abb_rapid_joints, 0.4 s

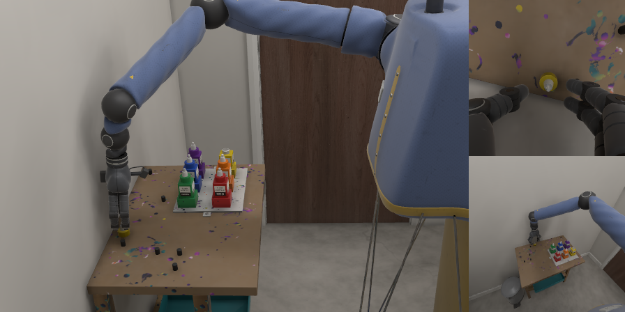R joints 103 11 -122 80 -61 12 58, 897 3 62, 9 0 -100, -20 98 -2, 55, tips 0 -39 177, 15 38 178, -15 38 178. Torso joints 723. Base. Camera 412 1325 946, 9 -88 -46, -100 -7 -6
MoveAbsJ [102.6,11.0,-121.6,79.6,-61.3,12.1,58.3], vmax, fine, tool0;
g_MoveTo 54.9;
Set_thumb [0.0,-39.3,176.6];
Set_index [15.2,38.0,177.7];
Set_middle [-15.2,38.2,178.1];
Set_torso [722.5];
Set_base [0.0,0.0,0.0];

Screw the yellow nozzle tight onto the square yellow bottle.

MoveAbsJ [100.1,10.5,-122.2,78.1,-60.1,10.8,57.0], vmax, fine, tool0;
g_MoveTo 28.1;
Set_thumb [0.0,-27.4,176.6];
Set_index [15.2,27.0,177.7];
Set_middle [-15.2,27.5,178.1];
